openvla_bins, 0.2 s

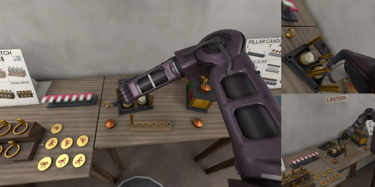R -27 19 604, 26 53 81, -23 -78 58, 4, tips 13 27 105, 13 49 106, 6 38 54, -8 35 48, -18 34 44. Base. Head 4 50. Camera 591, 0 -64 -76

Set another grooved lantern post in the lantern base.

128 131 131 128 128 128 0 128 128 128 128 128 128 128 128 128 128 128 128 128 128 128 128 128 128 128 128
